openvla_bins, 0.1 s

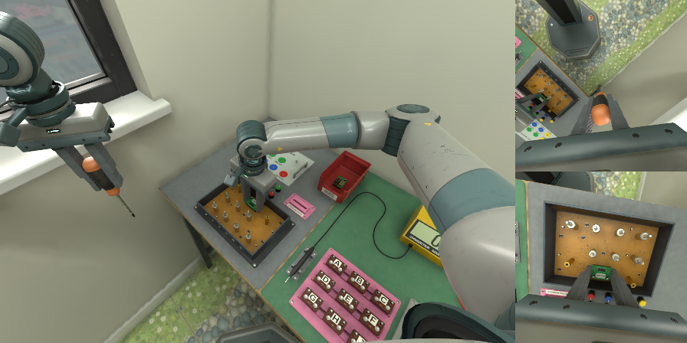R -14 97 713, -1 65 76, -73 -52 44, 45. L -312 21 474, 0 66 75, -98 16 -13, 29. Base. Head -12 49. Camera 629, 0 -66 -75

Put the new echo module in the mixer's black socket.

128 128 128 128 128 128 69 128 128 128 128 128 128 0 128 128 128 128 128
